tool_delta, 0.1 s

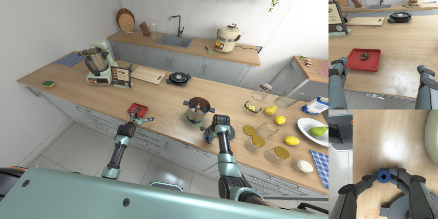R 310 747 320, 0 100 0, 15 0 99, 24, tips 0 -22 145, 12 19 146, -12 20 147. L -159 657 462, 19 53 83, 96 10 -28, 126, tips 0 84 140, 12 -83 141, -12 -83 141. Base. Head 8 52. Camera 764, 0 79 61, 100 0 0

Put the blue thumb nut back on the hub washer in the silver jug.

R500500488500500500481t500538478i500471486m500470486 L500500500t500500500i500500500m500500500
